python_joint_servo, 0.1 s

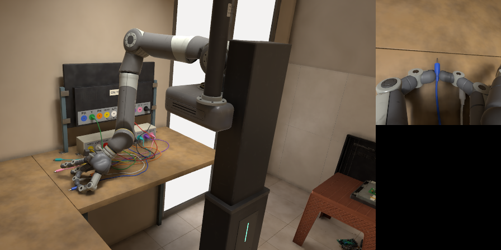R joints -12 83 16 108 -33 -45 64, 414 385 10, 13 70 -70, 99 -4 14, 5, tips 0 -17 158, 30 123 158, 0 11 161, -30 121 160. Torso joints 983. Base. Camera -623 775 675, 69 -65 -33, -66 -74 8
arm.servo_j([-0.215, 1.442, 0.280, 1.884, -0.572, -0.781, 1.116])
arm.gripper.move(0.005)
arm.move_thumb(0.000, -0.017, 0.158)
arm.move_index(0.030, 0.123, 0.158)
arm.move_middle(0.000, 0.011, 0.161)
arm.move_ring(-0.030, 0.121, 0.160)
torso.move(0.983)
base.move(0.000, 0.000, 0.000)

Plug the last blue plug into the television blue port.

arm.servo_j([-0.217, 1.449, 0.277, 1.875, -0.570, -0.782, 1.114])
arm.gripper.move(0.000)
arm.move_thumb(0.000, -0.003, 0.149)
arm.move_index(0.030, 0.119, 0.161)
arm.move_middle(0.000, -0.013, 0.144)
arm.move_ring(-0.030, 0.119, 0.162)
